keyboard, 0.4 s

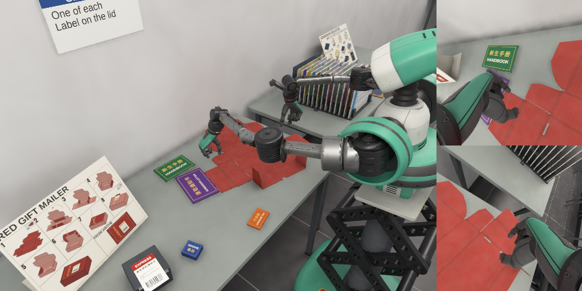R 280 788 1238, -31 91 -28, 70 42 58, 26, tips 15 18 124, 15 76 125, 6 43 74, -10 40 66, -21 40 59. L -72 848 1102, 31 95 0, 95 -31 -2, 26, tips 15 -19 124, 15 -75 125, 6 -44 75, -10 -40 67, -21 -39 60. Base. Camera 930, -3 59 81, 100 6 0

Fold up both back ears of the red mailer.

L> a1 f15 s3 e12 j4 x1
